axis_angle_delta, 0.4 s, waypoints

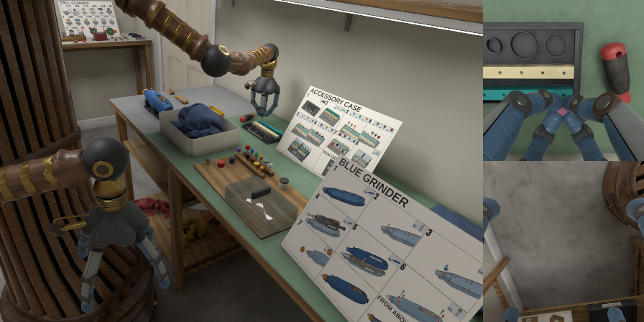R 503 -302 57, 0 0 -100, 0 100 0, 195, tips 0 -110 179, 109 0 179, 0 109 179, -109 0 179. L 528 747 69, 0 0 -100, -99 -15 0, 8, tips 0 13 179, 15 0 178, 0 -15 179, -13 0 178. Base. Camera 903 -734 663, -26 83 -50, 94 34 7

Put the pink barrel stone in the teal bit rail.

right position: 0.0 0.0 0.0; rotation: 0.34 -0.94 -0.06 0.1
left position: 0.0 0.0 -0.9; gripper: 0.0; thumb: 0.0 -0.9 -0.5; index: -1.1 -0.1 -0.6; middle: 0.1 1.4 -0.8; ring: 1.0 -0.1 -0.6
base: 0.0 0.0 0.0
